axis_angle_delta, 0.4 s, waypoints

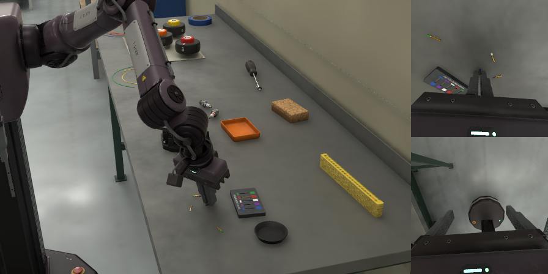R 509 57 197, 0 0 -100, 0 -100 0, 110. L 490 519 14, -19 23 -96, -78 -63 0, 4. Camera 1447 267 673, -86 22 -45, 25 97 -1

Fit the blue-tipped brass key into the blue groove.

right position: 0.0 0.0 0.0; rotation: 0.67 -0.74 0.05 0.1
left position: -0.1 0.0 0.4; rotation: 0.79 -0.61 -0.05 0.1; gripper: 0.0
